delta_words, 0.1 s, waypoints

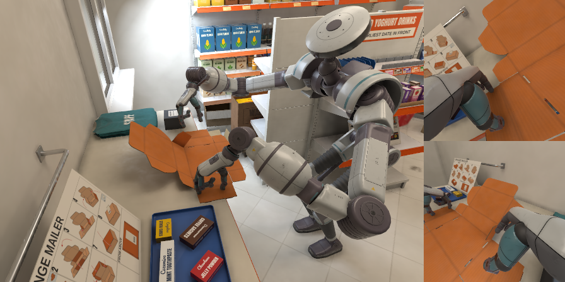R -122 592 1176, 26 90 -35, -81 1 -59, 52, tips 21 9 153, 21 108 154, 9 55 93. L -27 686 777, 0 100 0, 97 0 23, 48, tips 21 -12 153, 21 -106 154, 9 -54 93. Base. Camera 1509, -2 52 86, 100 3 0

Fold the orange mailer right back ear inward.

R left 7 up 24 away 2 tipnear 1 cw 1 tipright 1 close 1t500500499i500500500m500499499 L right 1 down 20 near 1 tipaway 0 open 8t503509500i500503500m500500499 B500500500
